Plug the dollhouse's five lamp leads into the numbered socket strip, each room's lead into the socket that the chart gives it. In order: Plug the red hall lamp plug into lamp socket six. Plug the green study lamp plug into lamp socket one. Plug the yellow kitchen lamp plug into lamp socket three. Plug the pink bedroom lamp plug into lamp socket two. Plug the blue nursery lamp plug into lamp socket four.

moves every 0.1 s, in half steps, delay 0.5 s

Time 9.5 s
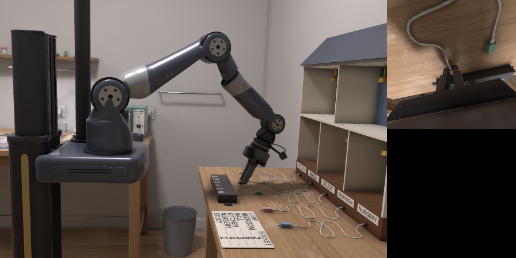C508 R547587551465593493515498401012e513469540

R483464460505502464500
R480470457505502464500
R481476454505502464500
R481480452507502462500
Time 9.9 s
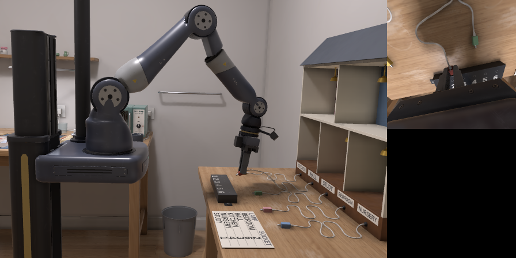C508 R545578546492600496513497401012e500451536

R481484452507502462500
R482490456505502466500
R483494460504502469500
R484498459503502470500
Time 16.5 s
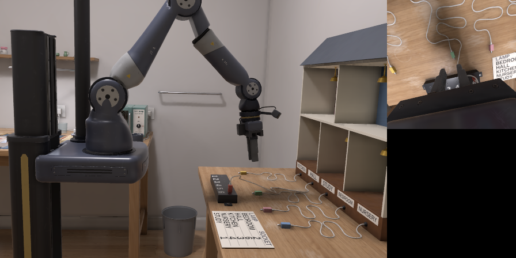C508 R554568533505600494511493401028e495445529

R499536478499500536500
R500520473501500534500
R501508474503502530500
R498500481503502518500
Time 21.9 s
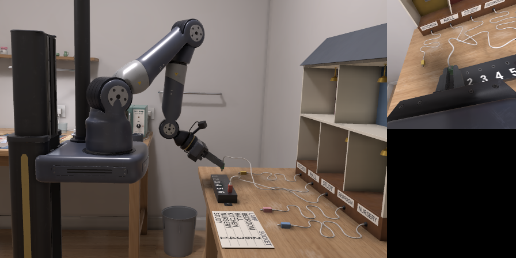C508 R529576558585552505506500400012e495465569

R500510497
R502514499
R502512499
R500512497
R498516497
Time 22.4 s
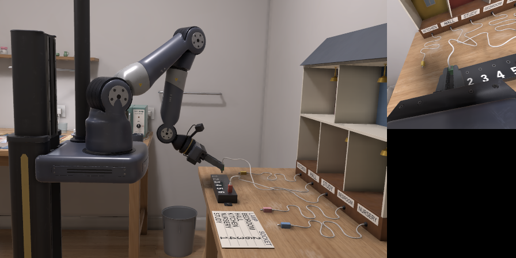C508 R529577558587550505505500400012e495467570

R499518498
R499518498
R499518498
hold
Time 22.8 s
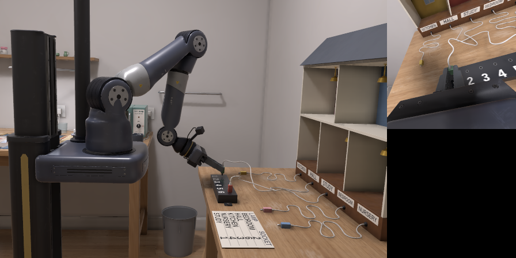C508 R529580558587550505505500400012e497470571

R499504498
R499498498
hold
hold
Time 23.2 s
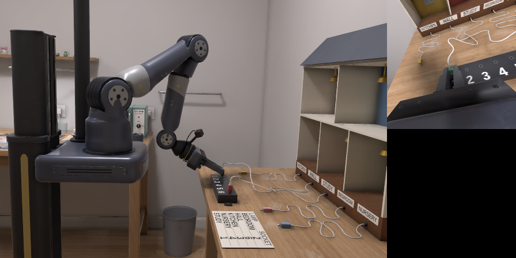C508 R529582558587549505505500400012e498474572

hold
hold
hold
R499496498
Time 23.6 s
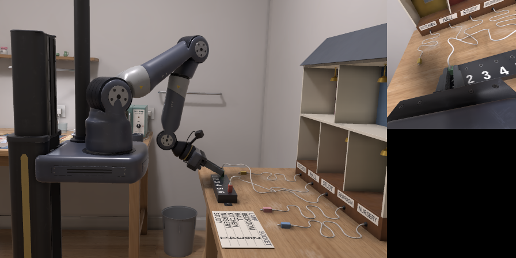C508 R529582558587550505505500400012e498473572

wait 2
R498496497500500497516
hold
R499496498500500500500
hold
R499500498
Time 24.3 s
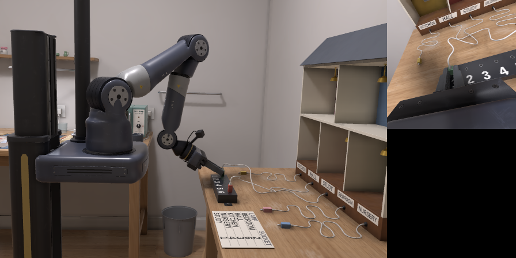C508 R529582558586550505505500400012e498472571

hold
R498498497500500503500
R493494498500498507500
R489484498499498516500
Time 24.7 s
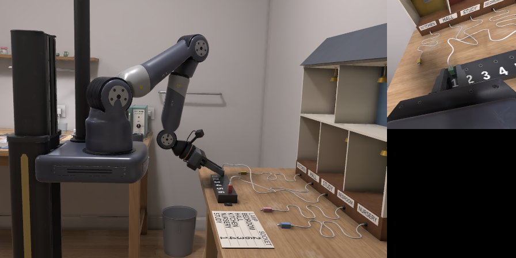C508 R529582558587550505505500400028e498472571

R482472499498496527500
R482460503501494534500
R492448509504490535500
R505444516506488535500
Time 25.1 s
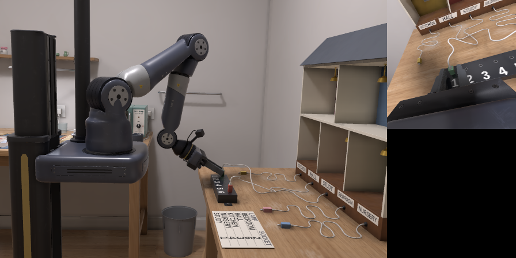C508 R529582558585552505506500400028e498470570

R514446522508488534500
R524450529509488536500
R530458533509490536500
R533466538509490536503
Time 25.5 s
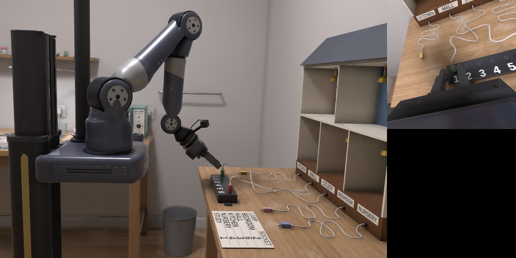C508 R526573559571570509510502401028e487448556

R534472542509492536500
R538478544508494537500
R538488544503494538500
R536498545502496539500
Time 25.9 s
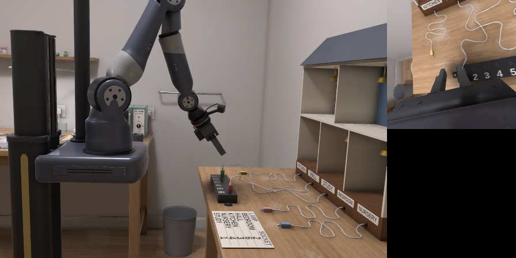C508 R531563565550584519517512402028e475434540

R536504545500498537500
R535514544496498535500
R531524542494496535500
R530534540489496536500
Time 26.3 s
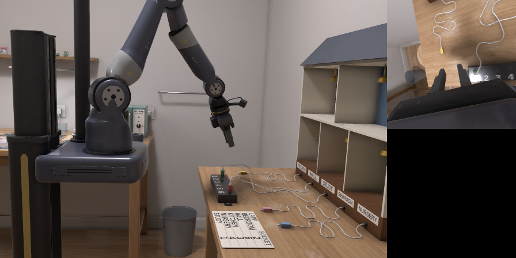C508 R539559574525593526517522404031e479436539

R525540534488498534500
R520546527484498532500
R517550522483496530500
R513552518483494530500
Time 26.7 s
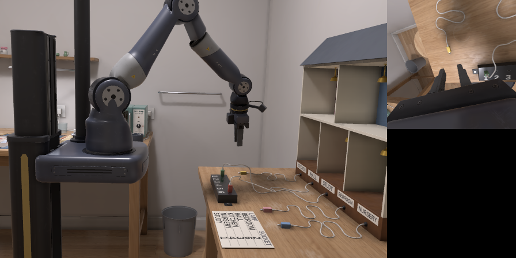C508 R547562584498597523512523404031e492447545

R507550510482492529500
R504542505479492526500
R501532502481492522500
R497520500488492517500
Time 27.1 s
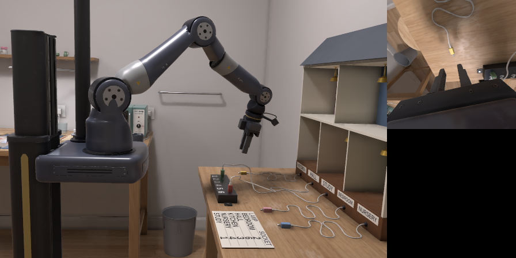C508 R552572591473596511510515402031e506467554

R497512500
R499506498
hold
R499498498500500500500
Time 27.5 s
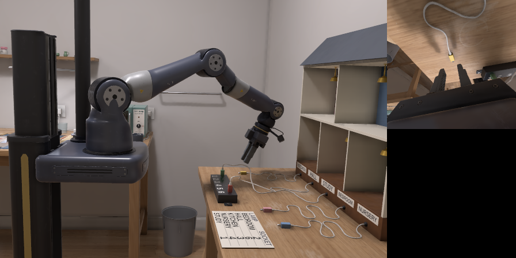C508 R554581592454589496514502401031e514490560

hold
hold
hold
R499510496500502500497
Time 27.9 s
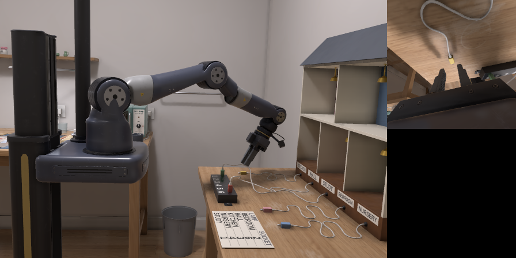C508 R554584592451587493516500401031e515496561

R500522493500504500500
R500528493
R499528496500502500500
R499524496
R498518497
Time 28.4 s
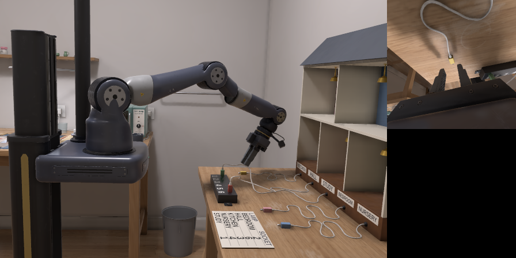C508 R554584592451587492516500401031e515496561

hold
hold
R499498498500500500472
hold
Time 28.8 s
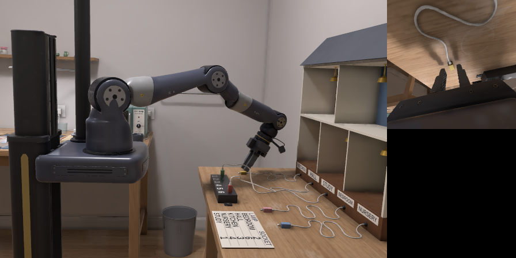C508 R554590592450586493513500401028e516501561

hold
hold
hold
hold
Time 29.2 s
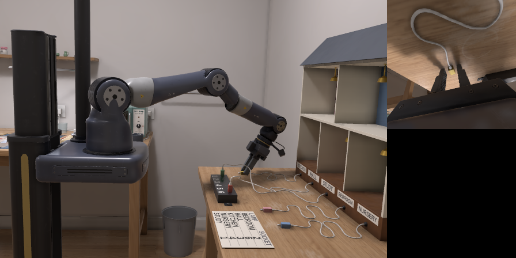C508 R554592591450586493513500401026e516502561

R499492498502502493500
R499482498506504488500
R496464495512504479500
R496450491516506471500
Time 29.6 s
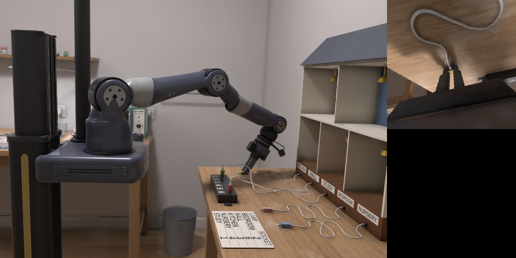C508 R554592591450586493513500401012e516502561

R492436483516506465500
R489428476516506465500
R482430466515504466500
R478436457514502465500
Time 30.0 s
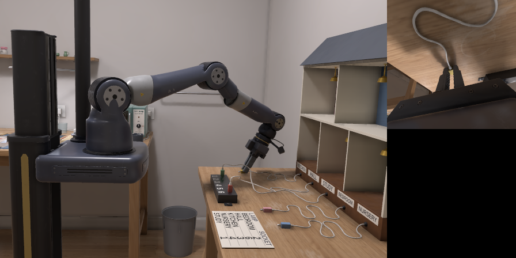C508 R554588591458591498511503401012e514490560

R474444449512502463500
R472450443510502463500
R470458437507502462500
R469468436504502462500
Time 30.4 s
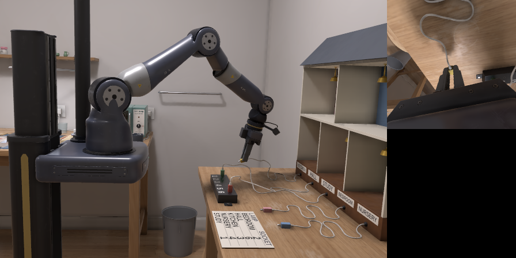C508 R552574587483598511509513401012e503462552

R468474431503502460500
R467482430501502462500
R468494427497504462500
R469502428494506462500
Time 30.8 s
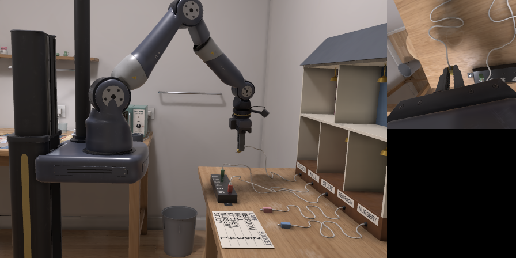C508 R546563575511598518512517402012e488443542

R470512433494508462500
R471522432491510462500
R476536431490512463500
R479544446492512463500
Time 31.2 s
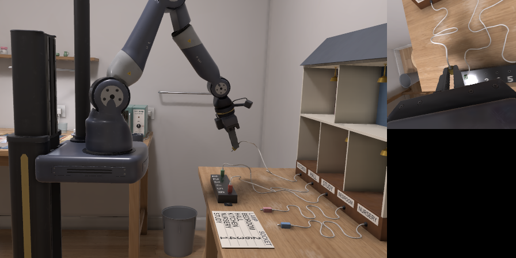C508 R539560560539590518515513402012e476434534

R486548461494510462500
R492546476497508462500
R495540486500504463500
R498530494503502468500
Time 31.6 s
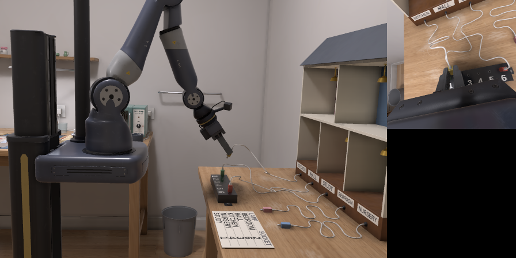C508 R533564546563577510511504401012e481436535

R498518497503500480500
R499508498501500492500
hold
hold
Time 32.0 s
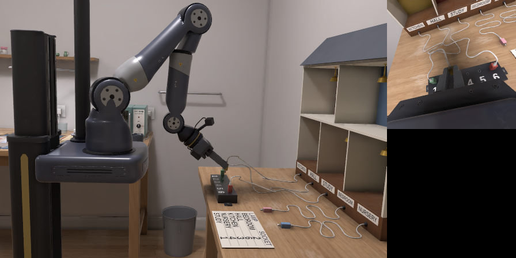C508 R530574540582557504506499400012e504459546

hold
hold
R500506500
R500512500
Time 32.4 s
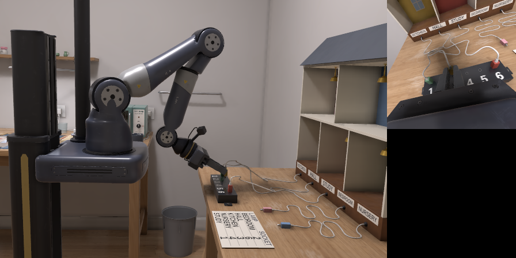C508 R530577540587550505506500400012e510470549

R499514498
R499512498
R499514498
R499516498
R500518500
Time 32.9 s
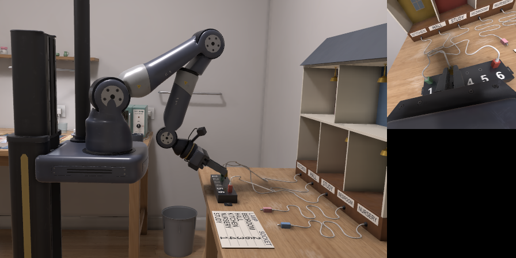C508 R530578540587550505505500400012e511472550

R500518500
R500518500
hold
R500504500
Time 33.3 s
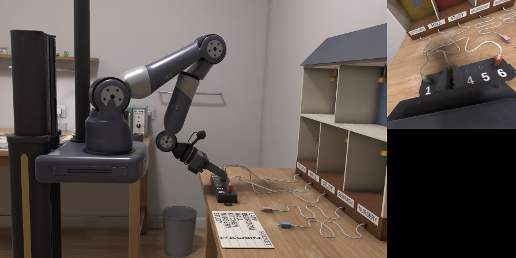C508 R530581540587549505506500400012e513476551

R500500500
R500498500
hold
hold
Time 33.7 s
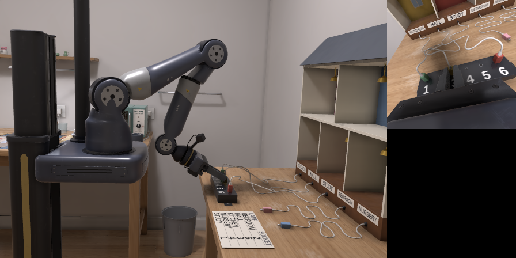C508 R530582540587548504505500400012e514479552

R499498498502500499516
hold
hold
hold
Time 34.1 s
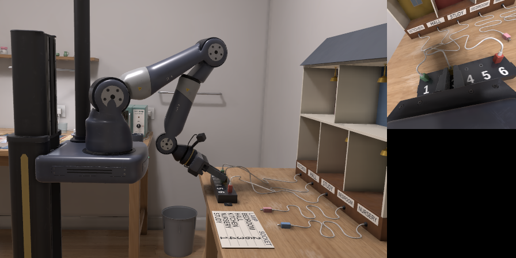C508 R530582540587550504505499400012e513477551

R497498500500500503500
R493494498499500508500
R486480495500500517500
R481464492500498527500
